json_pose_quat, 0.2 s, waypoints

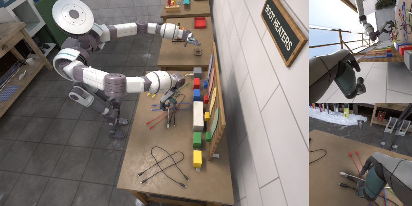R 761 -297 84, 27 -35 -90, -96 0 -29, 11, tips 24 36 133, 26 80 135, 8 54 93. L 979 306 252, 81 -59 -7, 45 69 -57, 10, tips 24 -36 133, 26 -80 135, 8 -54 93. Base. Camera 864 -1038 1127, -17 60 -78, 98 13 -11
{"right": {"position": [0.761, -0.297, 0.084], "rotation": [0.023, 0.671, -0.706, 0.225], "gripper": 0.011, "thumb": [0.024, 0.036, 0.133], "index": [0.026, 0.080, 0.135], "middle": [0.008, 0.054, 0.093]}, "left": {"position": [0.979, 0.306, 0.252], "rotation": [0.554, 0.009, 0.733, -0.395], "gripper": 0.010, "thumb": [0.024, -0.036, 0.133], "index": [0.026, -0.080, 0.135], "middle": [0.008, -0.054, 0.093]}, "base": [0.000, 0.000, 0.000]}

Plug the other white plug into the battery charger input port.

{"right": {"position": [0.749, -0.338, 0.069], "rotation": [0.102, 0.707, -0.658, 0.239], "index": [0.026, 0.080, 0.136]}, "left": {"position": [0.979, 0.306, 0.254], "rotation": [0.555, 0.009, 0.732, -0.395]}}
